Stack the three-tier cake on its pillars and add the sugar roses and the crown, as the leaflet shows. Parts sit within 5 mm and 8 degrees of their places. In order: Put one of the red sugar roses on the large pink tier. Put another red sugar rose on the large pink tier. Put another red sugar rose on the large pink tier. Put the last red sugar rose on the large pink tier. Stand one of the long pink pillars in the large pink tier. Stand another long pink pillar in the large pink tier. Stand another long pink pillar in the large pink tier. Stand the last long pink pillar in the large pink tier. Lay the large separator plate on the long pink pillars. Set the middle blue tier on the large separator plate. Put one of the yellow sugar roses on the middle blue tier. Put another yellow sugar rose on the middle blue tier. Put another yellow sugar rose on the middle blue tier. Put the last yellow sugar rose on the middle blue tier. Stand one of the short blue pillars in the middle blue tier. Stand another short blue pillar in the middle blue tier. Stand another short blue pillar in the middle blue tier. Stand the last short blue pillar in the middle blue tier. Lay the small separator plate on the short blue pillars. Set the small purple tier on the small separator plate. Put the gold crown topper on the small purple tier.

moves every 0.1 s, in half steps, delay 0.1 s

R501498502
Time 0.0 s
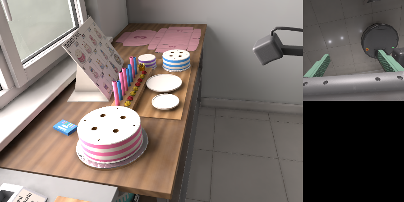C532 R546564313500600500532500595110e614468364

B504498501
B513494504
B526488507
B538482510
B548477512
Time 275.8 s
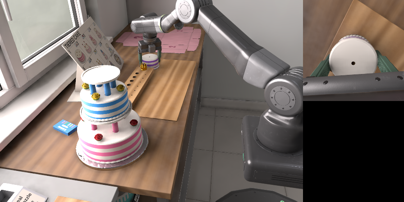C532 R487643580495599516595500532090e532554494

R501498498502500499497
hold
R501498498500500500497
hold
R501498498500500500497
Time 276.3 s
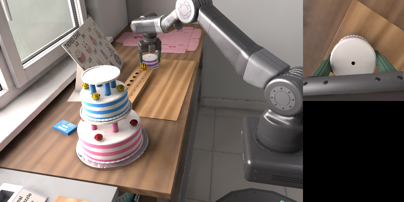C532 R487643580495599516595500532086e532554494

R499494498
R499480498500500500497
R501458498
R501428496501500502497
R500406492
R498392484502500499497
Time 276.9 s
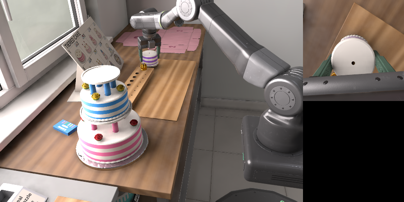C532 R487633580494599516595500532083e533548492

R496390472
R492394457500500500497
R490400443
R487408431
R483416419500500500497
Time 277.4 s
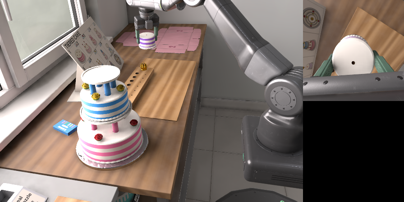C532 R485608572494598517595500532080e536535484

R483426411
R482434407
R481440404500500500497
R480444402
R479448398
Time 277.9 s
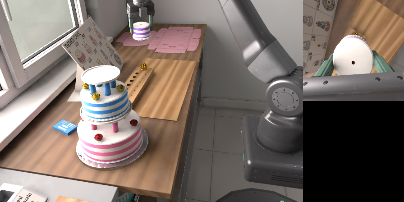C532 R480589548494598517595500532078e540519466

R479454396500500500497
R478458394
R480460393
R480462393
R478464394498500501497
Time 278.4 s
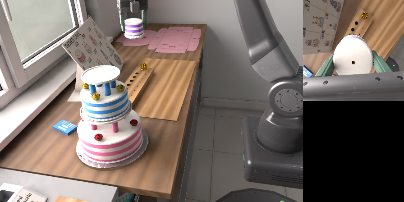C532 R473577518494598517595500532076e546506446

R478466392
R478468392
R477470390
R477474390
R479476390
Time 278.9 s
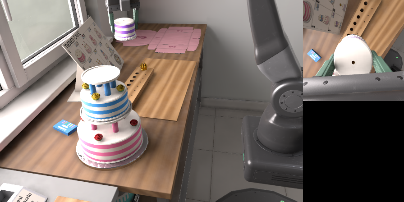C532 R467570492494598516595500532075e549502435

R480476391500500500497
R478480392
R477482390
R479484390
R479486390
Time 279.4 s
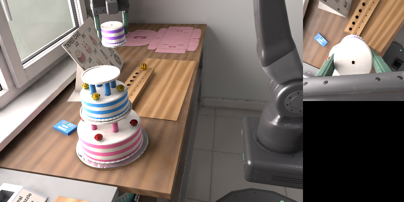C532 R460564459494598517595500532074e552500422

R478492392
R478500394
R483512409
R487522431
R493532462
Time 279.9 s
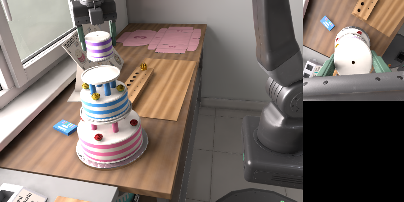C532 R455564434495598517595500532074e550501415

R500536485
R504524499
hold
hold
hold
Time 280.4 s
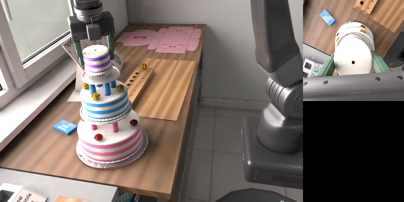C532 R454572429494598517595500532074e548501413

hold
hold
hold
R503498503
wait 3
R505484495493500498500
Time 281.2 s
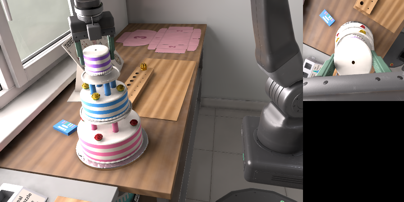C532 R454572429494598516595500532074e548501413

R507472488488500495500
R508476485486500496500
R508488485489500497500
R506494492493500498500
hold
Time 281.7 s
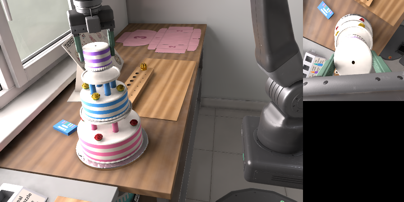C532 R455568426498600507595500532074e548501414

hold
R502502506504500501500
R501508510507500504500
R498514513512500505500
R498514513512500505500
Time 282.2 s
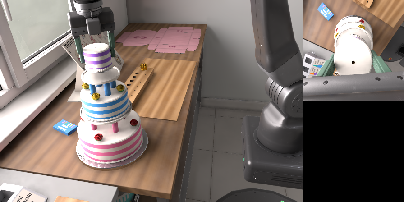C532 R455570428496599512595500532074e548501414

R498518509509500504500
R502516506
R503514503502500501500
R502512501
R502510499
